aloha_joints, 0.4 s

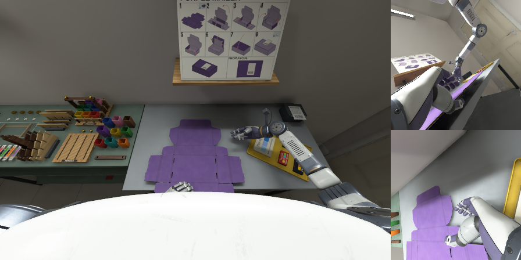R joints 13 42 -25 81 89 -58 49, 501 -225 899, -17 93 -33, 68 -13 -72, 70, tips 15 5 125, 21 90 126, 4 89 125, -12 90 122, -28 92 108. L joints -28 35 -42 96 -12 41 13, 201 29 852, 40 -71 -57, -28 50 -82, 33, tips 15 -22 124, 21 -70 125, 4 -71 125, -12 -72 122, -28 -74 109. Torso joints 850. Base. Head 0 57. Camera 120 0 1548, 54 0 -84, 0 -100 0
[-0.482, 0.616, -0.739, 1.669, -0.207, 0.716, 0.229, 0.35, 0.015, -0.022, 0.124, 0.021, -0.070, 0.125, 0.004, -0.071, 0.125, -0.012, -0.072, 0.122, -0.028, -0.074, 0.109, 0.221, 0.738, -0.431, 1.414, 1.550, -1.015, 0.852, 0.73, 0.015, 0.005, 0.125, 0.021, 0.090, 0.126, 0.004, 0.089, 0.125, -0.012, 0.090, 0.122, -0.028, 0.092, 0.108, 0.850, 0.000, 0.000, 0.000, -0.001, 1.000]

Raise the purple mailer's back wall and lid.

[-0.544, 0.732, -0.700, 1.961, -0.181, 0.540, 0.264, 0.34, 0.015, -0.023, 0.125, 0.021, -0.070, 0.125, 0.004, -0.071, 0.126, -0.012, -0.072, 0.122, -0.027, -0.073, 0.109, 0.195, 0.686, -0.387, 1.309, 1.689, -1.059, 0.935, 0.73, 0.015, 0.004, 0.125, 0.021, 0.090, 0.126, 0.004, 0.090, 0.125, -0.012, 0.089, 0.122, -0.028, 0.092, 0.108, 0.850, 0.000, 0.000, 0.000, -0.002, 1.000]
